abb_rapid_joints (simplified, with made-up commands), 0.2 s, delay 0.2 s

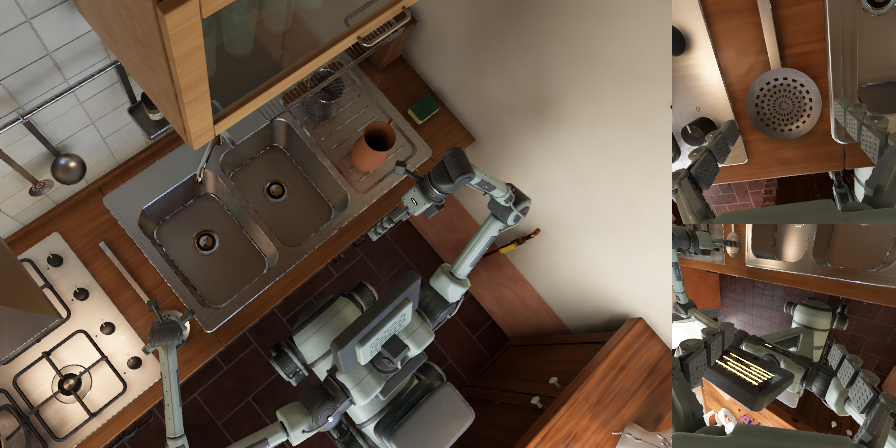R joints 160 45 -100 82 -21 108 -114, 324 -146 413, 1 48 -88, -6 -87 -48, 116. L joints 120 76 -101 108 -82 99 -146, 489 390 39, 14 0 -99, 4 -100 0, 116. Torso joints 281. Camera 310 290 1548, 8 -29 -95, -64 -75 18
T_ROB_R: MoveAbsJ [160.1,44.9,-100.2,81.7,-21.2,108.0,-113.7], v10, fine, tool0;
T_ROB_R: g_MoveTo 116.0;
T_ROB_L: MoveAbsJ [120.1,75.9,-100.8,107.7,-81.8,98.8,-145.6], v10, fine, tool0;
T_ROB_L: g_MoveTo 116.0;
Set_torso [280.6];

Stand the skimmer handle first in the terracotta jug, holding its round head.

T_ROB_L: MoveAbsJ [116.9,76.5,-101.8,108.5,-83.9,95.3,-145.7], v80, fine, tool0;
